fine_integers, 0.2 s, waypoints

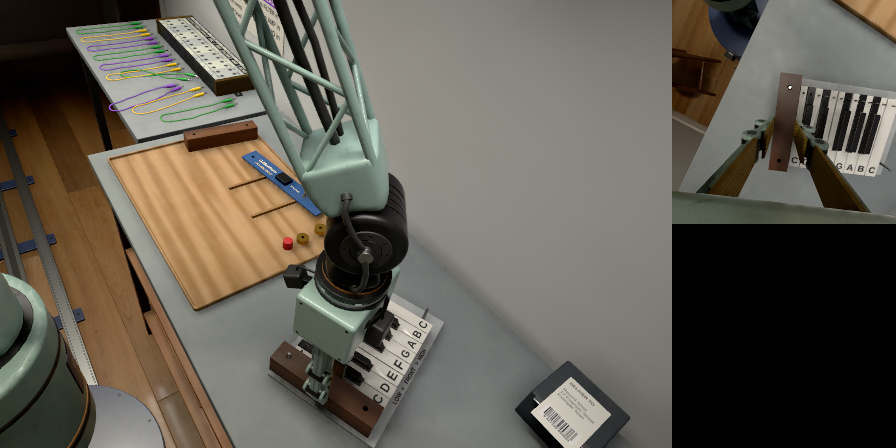R 425 -399 80, 0 0 -100, 96 26 0, 38. Base. Camera 142 -604 732, 55 48 -69, 74 -66 13
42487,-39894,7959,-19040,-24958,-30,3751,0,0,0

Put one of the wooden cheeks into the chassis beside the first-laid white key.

42487,-39895,7525,-19050,-24972,-25,2788,2,10,-2
